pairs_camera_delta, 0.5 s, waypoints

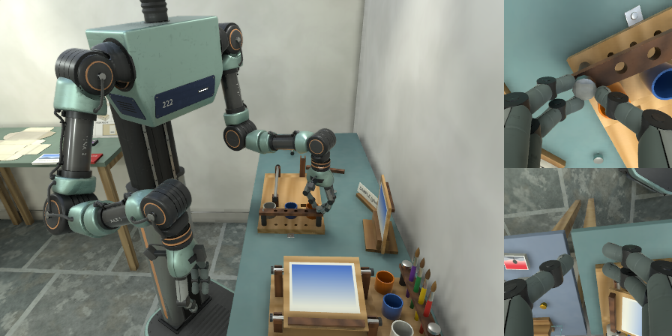R -118 273 716, 16 89 43, 17 -45 88, 29, tips 0 -24 146, 12 23 146, -12 23 146. L 225 127 1132, 6 87 49, -82 -23 52, 14, tips 0 15 145, 12 -21 147, -12 -11 145. Base. Camera 767, -6 -88 -48

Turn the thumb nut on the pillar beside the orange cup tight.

R: position x=-1 y=+0 z=+0 grip=+1 thumb thumb_x=+0 thumb_y=+0 thumb_z=+0 index index_x=+0 index_y=+0 index_z=+0 middle middle_x=+0 middle_y=+0 middle_z=+0 | L: position x=-1 y=+1 z=-2 rotation rx=-0.3 ry=+1.1 rz=+0.9 grip=+1 thumb thumb_x=+0 thumb_y=+0 thumb_z=+0 index index_x=+0 index_y=+2 index_z=+0 middle middle_x=+0 middle_y=-2 middle_z=+1 | base forward=+0 left=+0 turn_left=+0.0
